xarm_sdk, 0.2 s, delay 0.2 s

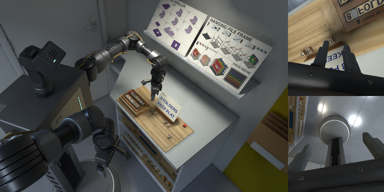R 370 -110 433, 0 0 -100, 0 -100 0, 110. L 367 517 167, -8 -12 -99, -32 94 -9, 31. Camera 597 -426 1223, -20 65 -73, 94 33 3
right.set_servo_cartesian([370.4, -109.7, 433.2, 179.9, 0.0, 0.0])
right.set_gripper_position(850)
left.set_servo_cartesian([366.5, 517.4, 167.3, -174.9, -6.4, -162.0])
left.set_gripper_position(237)

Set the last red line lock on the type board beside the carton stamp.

right.set_servo_cartesian([370.5, -110.1, 433.3, 180.0, 0.0, 0.0])
left.set_servo_cartesian([449.8, 488.7, 165.5, -173.0, -12.1, -205.0])
